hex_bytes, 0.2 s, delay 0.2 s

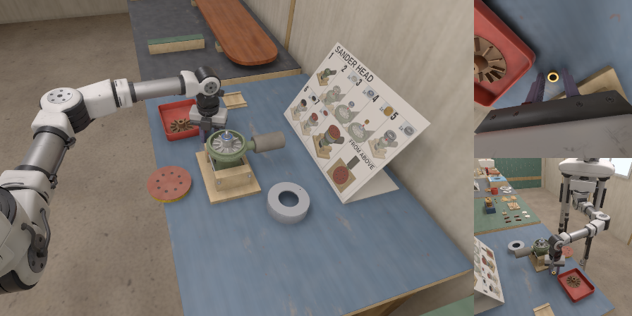R -72 698 744, 0 100 0, 99 0 -15, 34. Base. Camera 1512, 2 73 69, 100 -3 0

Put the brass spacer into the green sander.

800801806800800800FFF800800800
